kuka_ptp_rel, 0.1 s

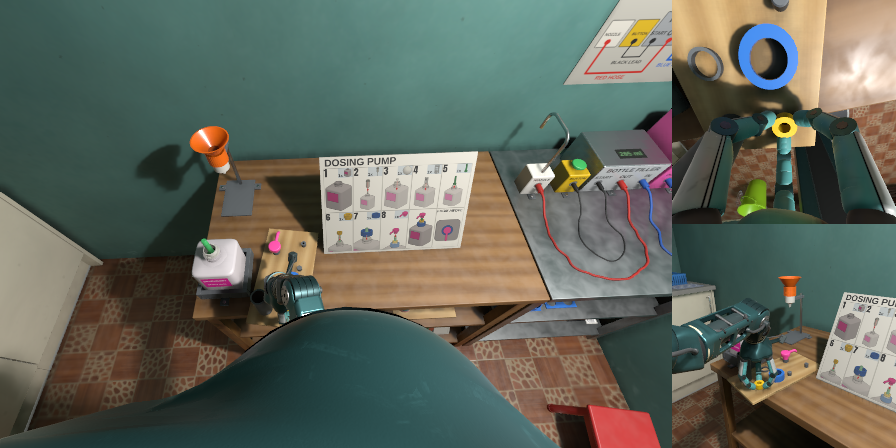R joints -26 -8 99 24 -58 141, 344 170 29, 0 0 -100, -52 -85 0, 24, tips 0 -20 152, 18 11 152, -17 10 152. Torso joints 757. Base. Head 8 58. Camera 98 10 878, 52 7 -85, 14 -99 0

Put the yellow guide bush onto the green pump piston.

GRIP(8.9)
